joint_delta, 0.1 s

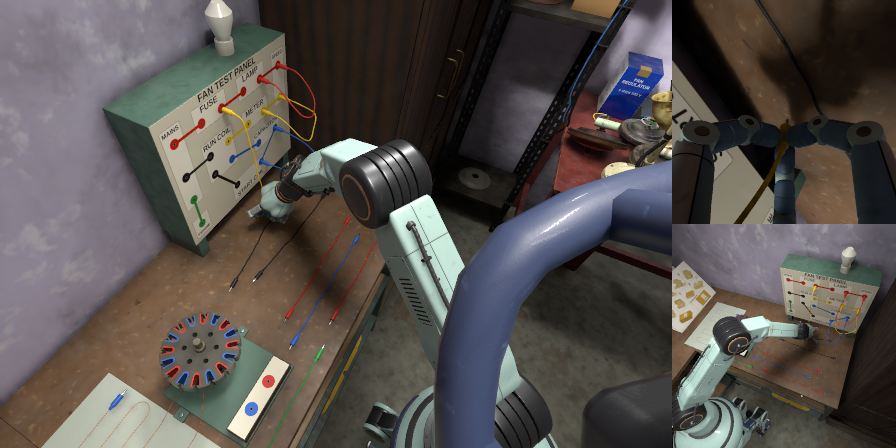R joints 31 40 88 -124 -23 -23, 605 -296 59, 56 -2 -83, -47 81 -34, 7, tips 0 -12 132, 9 6 132, -9 6 132. Torso joints 265. Base. Camera 140 236 852, 26 -58 -77, -88 -46 5

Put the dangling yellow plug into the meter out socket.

R503483512508500490493t500505497i494497496m506495495 B500500500
